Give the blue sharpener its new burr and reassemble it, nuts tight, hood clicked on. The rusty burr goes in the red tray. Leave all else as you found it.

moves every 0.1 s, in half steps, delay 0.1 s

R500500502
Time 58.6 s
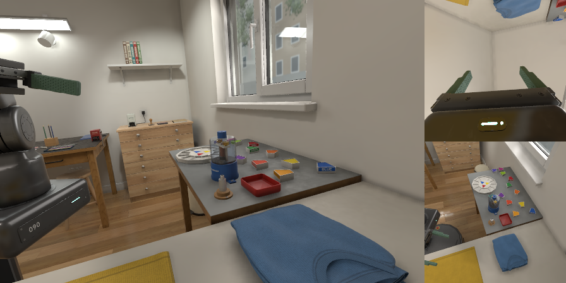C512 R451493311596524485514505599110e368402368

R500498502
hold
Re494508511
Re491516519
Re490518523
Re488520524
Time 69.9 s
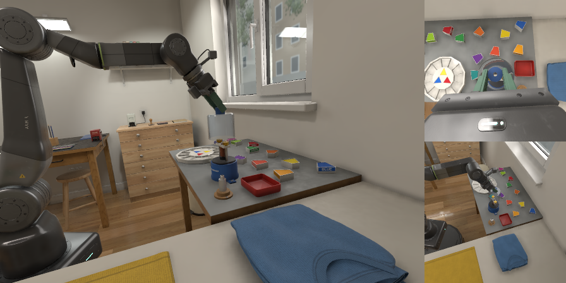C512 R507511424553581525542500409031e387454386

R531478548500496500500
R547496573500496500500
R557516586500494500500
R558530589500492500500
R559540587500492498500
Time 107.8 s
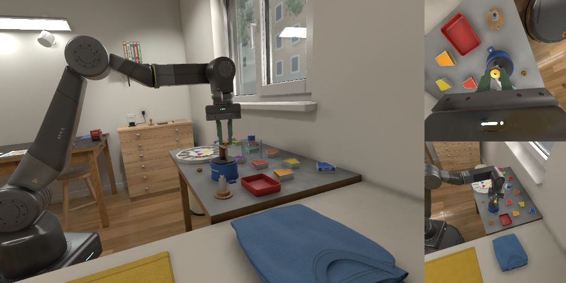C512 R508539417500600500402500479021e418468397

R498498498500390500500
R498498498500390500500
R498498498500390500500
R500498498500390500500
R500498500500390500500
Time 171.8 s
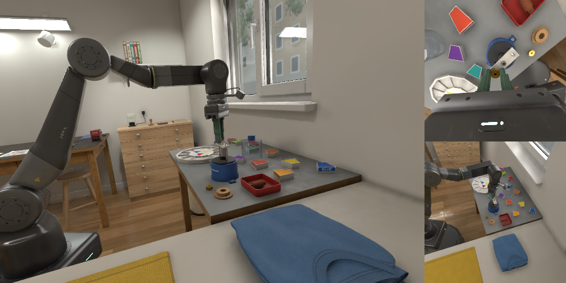C512 R504539429500600500445500417021e416468402

R496502497500610500500
R496502497500610500500
R496502499500612500500
R496502499500612500500
R496502499500604500511
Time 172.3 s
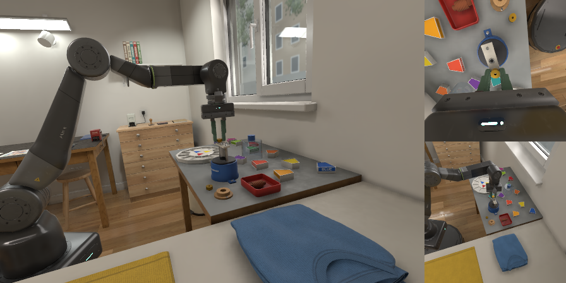C512 R503539429500600500400500505021e416468402

R498502500500566500500
hold
hold
R496496497500494498500
R496496499500454498500
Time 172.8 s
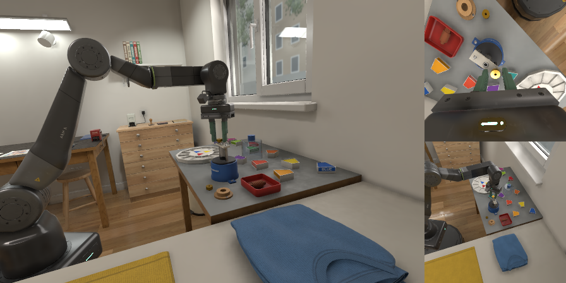C512 R503539429500600500410500543032e415468402

R498496500500412500500
R500496500500394500500
R500498498500390500500
R498498498500390500500
R498498500500390500500
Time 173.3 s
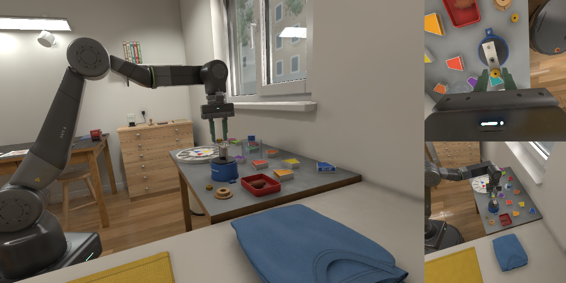C512 R503539430500600500408500460032e416468402

R498498500500390500500
R496498497500390500500
R496498497500390500500
R498498498500390500500
R498498500500390500500
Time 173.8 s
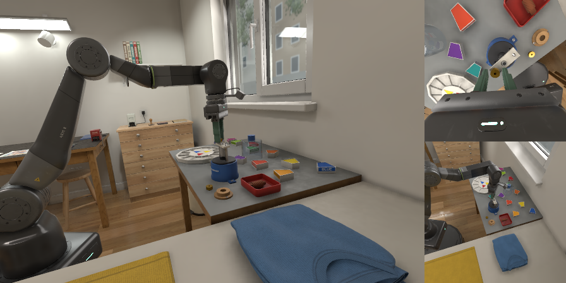C512 R503539430500600500488500401032e416468402

R498498500500390500500
R498498498500390500500
R498498498500390500500
R498498498500390498500
R498498500500390498500
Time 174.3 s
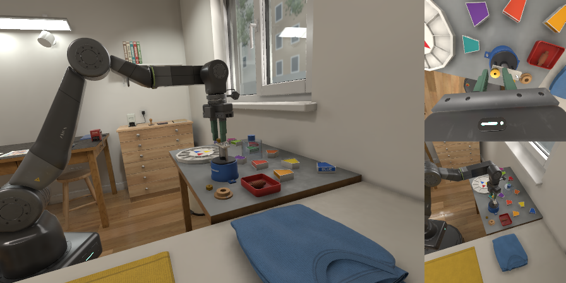C512 R503539430500600500585500448032e416468402

R498498498498390500500
R498500498498390500500
R498498500500390500500
R496498499500390500500
R498498498500390500500
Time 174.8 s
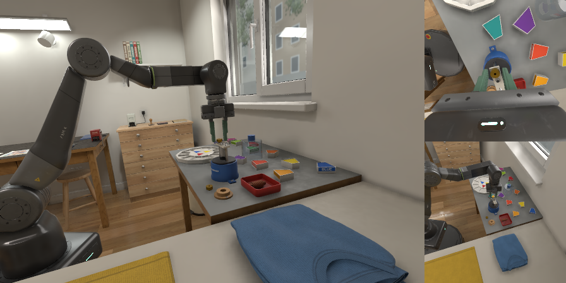C512 R503539430500600500593500538032e416468402

R498498498500390500500
R498498498500390500500
R498498498500398500500
R498498498500436500500
hold
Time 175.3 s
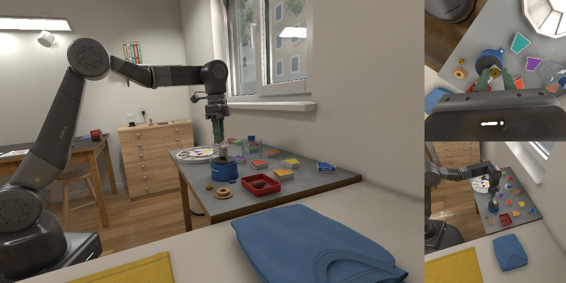C512 R503539430500600500521500598032e416468402

hold
R498498500500500500469
hold
hold
hold
hold
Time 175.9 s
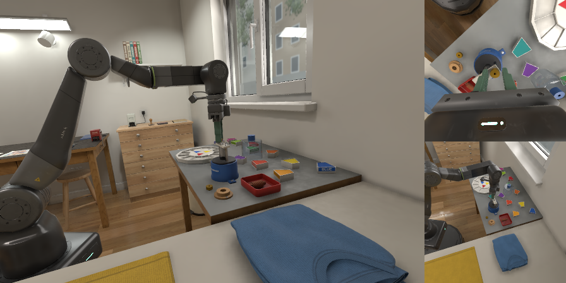C512 R503539430500600499517501599021e416468402

R498498500502500498500
hold
hold
R498498498500546500500
R498498498500592500500
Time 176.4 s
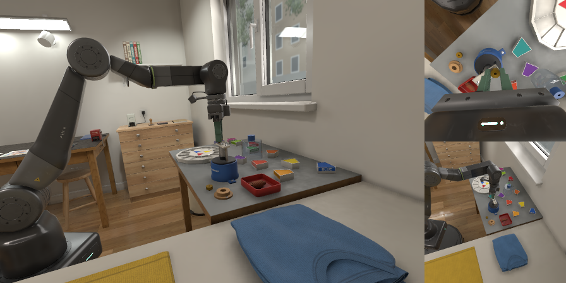C512 R503539430500600500521500598021e416468402

R498498500500608500500
R498498500500610500500
R498498500500610500500
R498498500500610498500
R498498500500610498500
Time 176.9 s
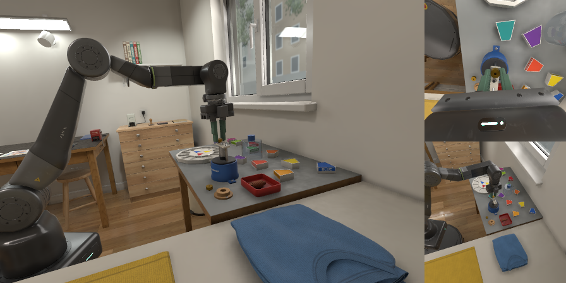C512 R503539430500600500594500533021e416468402

R498498500502610498500
R498498500502610498500
R498498498500610500500
R498498498500610500500
R498498500500612500500
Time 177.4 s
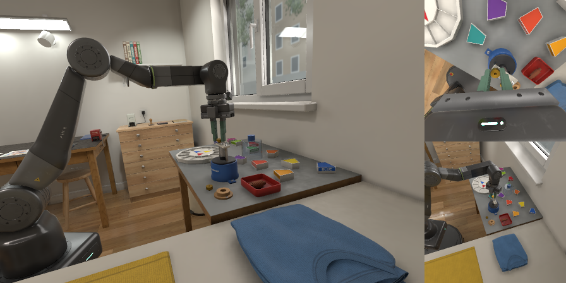C512 R503539430500600500576500436021e416468402

R498498500500612500500
R498498500500610500500
R498498500500610498500
R498498500500610498500
R498498500500610500500
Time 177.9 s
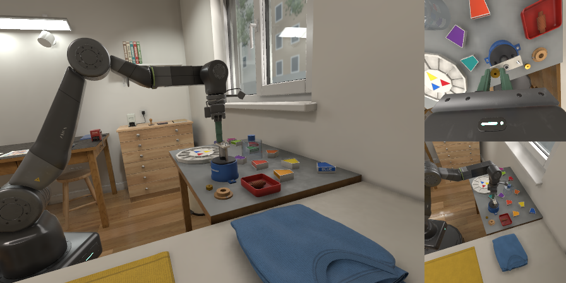C512 R503539430500600500482500402021e416468402

R498498500502610500500
R498498498502610500500
R498498498500610500500
R498498500500610500500
R498498500500610498500
